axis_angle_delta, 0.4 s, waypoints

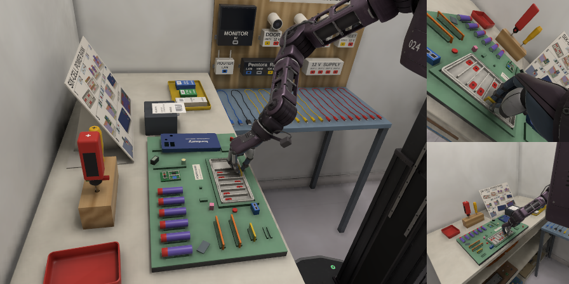R 442 -128 43, -1 -2 -100, 100 -1 -1, 2, tips 12 32 104, 20 46 106, 6 46 105, -9 36 47, -18 35 43. Base. Camera 687 559 603, -19 -81 -55, -98 18 7

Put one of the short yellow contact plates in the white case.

position: 0.0 -0.1 0.0; gripper: 1.6; thumb: 0.0 -0.9 0.0; index: 0.0 0.7 0.0; middle: 0.0 0.7 0.0; ring: 0.0 -0.2 0.5; little: 0.0 -0.1 0.3
